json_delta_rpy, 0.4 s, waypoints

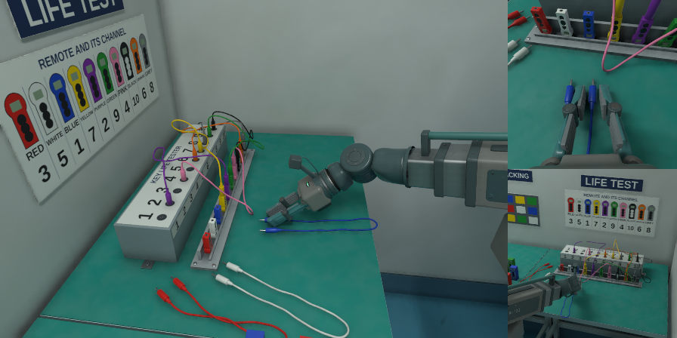R 229 639 19, -17 80 -58, 98 21 1, 21. Base. Camera -385 571 538, 83 15 -53, 16 -99 -4

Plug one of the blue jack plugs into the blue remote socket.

{"arm": {"position": {"x": 0.0, "y": 0.0, "z": 0.1}, "grip": 0.00}, "base": {"forward": -0.2, "left": 0.0, "turn_left": 0.0}}
